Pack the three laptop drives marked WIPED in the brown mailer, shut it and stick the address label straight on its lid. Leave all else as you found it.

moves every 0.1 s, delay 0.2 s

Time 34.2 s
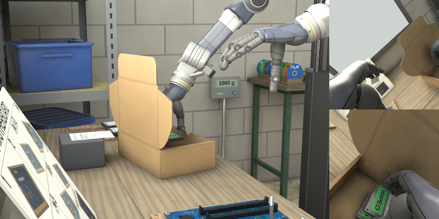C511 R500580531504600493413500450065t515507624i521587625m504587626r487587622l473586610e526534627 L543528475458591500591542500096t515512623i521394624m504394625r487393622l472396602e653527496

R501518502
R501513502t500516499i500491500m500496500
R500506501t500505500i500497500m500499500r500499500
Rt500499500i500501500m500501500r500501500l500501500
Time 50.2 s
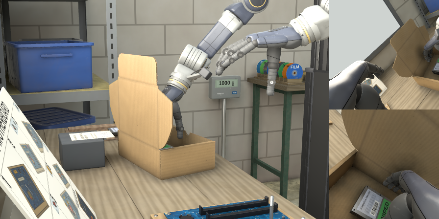C511 R498571534504600492413500450082t515498624i521595625m504596625r487596622l473596607e523532630 L541531480463592509592538487096t515512623i521394624m504394625r487393622l472396602e650525493

R505448502500500507500t500511500i500495500r500494500e487483490 L494511516503514495500
R506448502500500508500t500502500i500497500m500497500l500498500e487482489 L494511516503514495500
R506448502499500509500t500509500i500494500r500496500e487481488 L493511515503514495500
R504448501498500510500t501521497i499487499m500492499r500498500e488481489 L492511515503514495500
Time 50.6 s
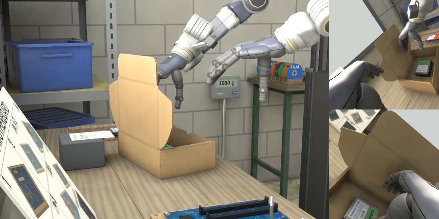C511 R499548534494600492414491450062t515510625i521586625m504588626r487587622l473587610e517525627 L538537486473594520590532470096t515512623i521394624m504394625r487393622l472396602e643523488

R502448501496500511500t500499500i500501500m500499500e489480490 L492511515503514494500
R500448501495500512500i500505500 L493511515503514494500
R497449499494500513500 L493511516503514495500
R492452496493500512500i500502500 L493511516503513495500
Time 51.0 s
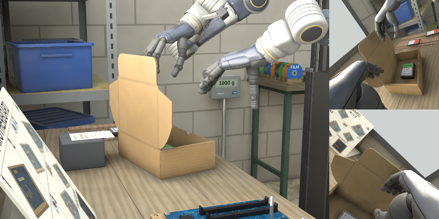C511 R499525534477597487417474451054t515514624i521582625m504584625r487585622l473587609e512517622 L535542493487595529584526452096t515512623i521394624m504394625r487393622l472396602e633519484

R480462490493500511500t500498500e492481495 L493511516503513495500
R468473483495500509500e492482497 L493512516503514495500
R461485480496500507500e496488496 L492512515503514495500
R462494479497500505500e498493495 L492511514502513495500
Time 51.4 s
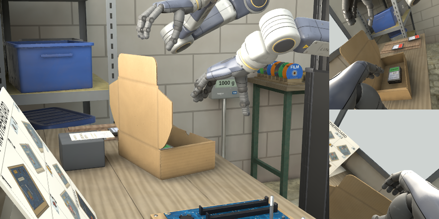C511 R490508529462590478422456455060t515510625i521585625m504584626r487585622l473587609e509508620 L532548499501594535574523437096t515512623i521394624m504394625r487393622l472396602e622517483

R470498484498500503500e499495495 L494509512502510496500
R480498490498500502500e500497497 L497506510502508497500
R491499496 L499502506
R499499500499500501500
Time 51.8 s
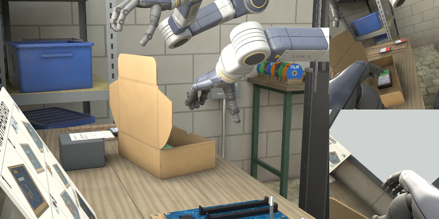C511 R476506521458587476425451456060t515509625i521585625m504585626r487585622l473587609e508505617 L530552504513592537564521426096t515512623i521394624m504394625r487393622l472396602e611515484

hold
L501499501
R500501501 L501500501
R500506502e500505500 L501505501e498504499
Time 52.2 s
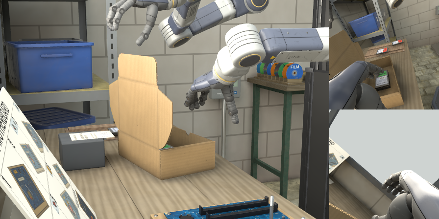C511 R476506520457587475425450456060t515509625i521585625m504585626r487585622l473587609e508506617 L530552505513592537563521425096t515512623i521394624m504394625r487393622l472396602e610515484

R501513502e499513500 L500512501e498512499
R501519501e500520499 L500519501e497519500
R500521501e501522499 L501522502e498521501
R501520501e500520500 L501520502e498519500
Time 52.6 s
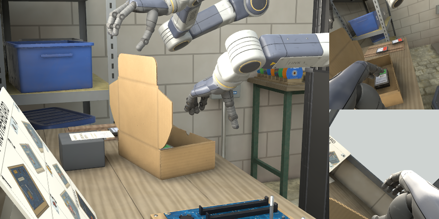C511 R476511520457587475425450456060t515509625i521585625m504585626r487585622l473587609e508511618 L529558505513592537563521426096t515512623i521394624m504394625r487393622l472396602e610520484

R501514502e499515500 L501513501e498515499
Re500508499
L501500501
hold
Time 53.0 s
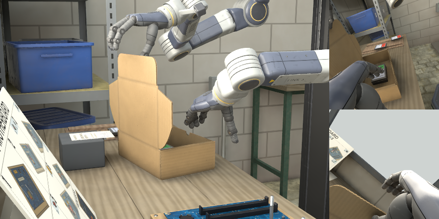C511 R475518520457587475425450456060t515509625i521585625m504585626r487585622l473587609e508518618 L530564505513592537563521426096t515512623i521394624m504394625r487393622l472396602e611526483

hold
hold
R500510501 L497504509
R501520501500500501500 L492510518
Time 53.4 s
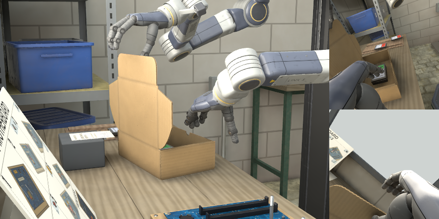C511 R476517520457587475425450456060t515509625i521585625m504585626r487585622l473587609e508517617 L530564505513592537563521426096t515512623i521394624m504394625r487393622l472396602e611526483

R501529502499500502500 L487517527
R502532503497500504500e507520511 L485522532
R503526504495500508500 L490527527499500500500
R504515504493500512500 L498529518
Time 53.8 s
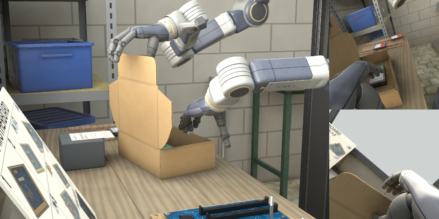C511 R476529520454585473427447457060t515509625i521585625m504585626r487585622l473587609e511525621 L524571515514592537563521425096t515512623i521394624m504394625r487393622l472396602e607530487

R506506503492500514500 L505522510
R507500504491500516500 L507512506e504505502
R507498504491500516500 L505505503e502500499
R506498504491500516500 L502501502
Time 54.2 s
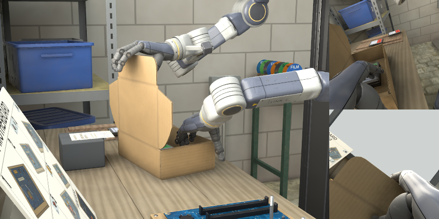C511 R477532522438570464440428465061t515509625i521585625m504585626r487585622l473587609e515533626 L525581520514592537563520425096t515512623i521394624m504394625r487393622l472396602e608535490

R505499504491500516500e506510507
R505501504491500516500t500502500e505508506
R505504504491500514500t500503500e506508504
R504508504492501513500e506507501
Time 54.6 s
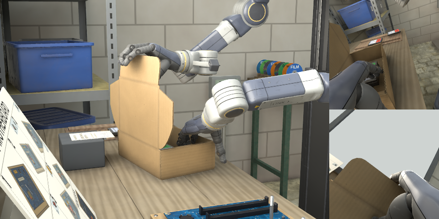C511 R479531523424548456459412475063t515507624i521585625m504585626r487585622l473588609e518538630 L525581520514592537563520425096t515512623i521394624m504394625r487393622l472396602e608535490

R504511504492501513500t501504500l500497501
R504512504491501514500
R503514504491501514500l499494502
R504515503491500513500t501500500
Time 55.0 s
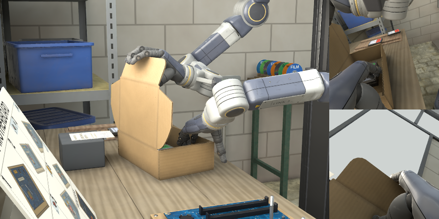C511 R482532524416526452478403486058t515511624i521585625m504585626r487585622l473591608e520541631 L525581520513592537563520425096t515512623i520394624m504394625r487393622l472396602e608535490

R507517505495500506500t500499500l499492503
R510518507499500499500t500498500l500492502 Li501500500
R511517508502500493500l501493502
R511515509505501489500
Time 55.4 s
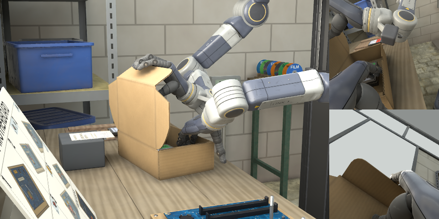C511 R485538526415514450488401492059t515511624i521585625m504585626r487585622l471587610e523543631 L525581520514592537563520425096t515512623i521394624m504394625r487393622l472396602e608535490

R511511509507501486500
R511507508508501484500
R511507508509500483500i500498500e505505509
R510510508509500483500i500496500m500496499l501498500e504503507
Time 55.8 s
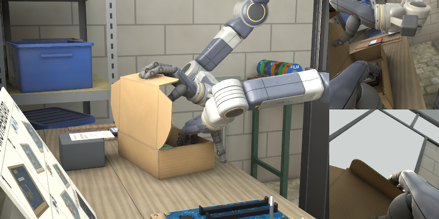C511 R491543529419535453470406482063t515510624i521588625m504588626r487587622l472584610e526547636 L525581520513592537563520425096t515512623i521394624m504394625r487393622l472396602e608535490

R508512506508500485500i500494500m500494499r500497500l500501499
R506512505507500488500i500492501m500492500r500496500l500503499
R502510503505500492500i500491501m500490500r500495499l499504499
R499509501i500490501m500487500
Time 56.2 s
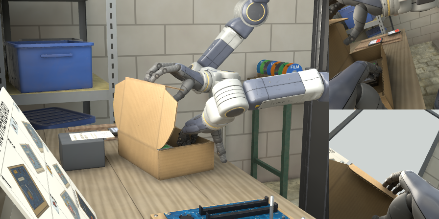C511 R496545532427553457454415473066t515509624i521590625m504592625r487587622l473584610e528549638 L525581520513592537563520425096t515512623i521394624m504394625r487393622l472396602e608535490

Ri500490500m500486500r501496500
Ri500489500m500485499l500501500
Rm500484499
Ri499489500m500483499r500499500
